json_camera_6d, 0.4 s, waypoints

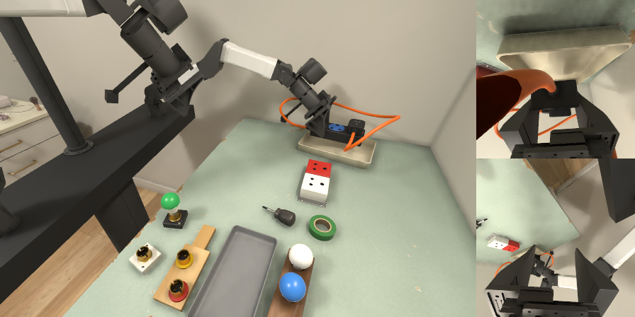R -156 -140 564, 37 38 85, -49 -70 53, 75. L 307 -100 790, 70 71 4, 50 -53 68, 61. Camera 466, -3 -81 -59
{"right": {"position": [-0.156, -0.140, 0.564], "rotation": [-0.790, 0.609, 0.070, -0.489, -0.696, 0.526], "gripper": 0.075}, "left": {"position": [0.307, -0.100, 0.790], "rotation": [-0.507, 0.452, 0.734, 0.505, -0.534, 0.678], "gripper": 0.061}}

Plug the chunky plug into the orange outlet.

{"right": {"position": [-0.156, -0.141, 0.564], "rotation": [-0.790, 0.609, 0.070, -0.490, -0.695, 0.526], "gripper": 0.075}, "left": {"position": [0.309, -0.098, 0.791], "rotation": [-0.510, 0.451, 0.733, 0.504, -0.533, 0.679], "gripper": 0.051}}
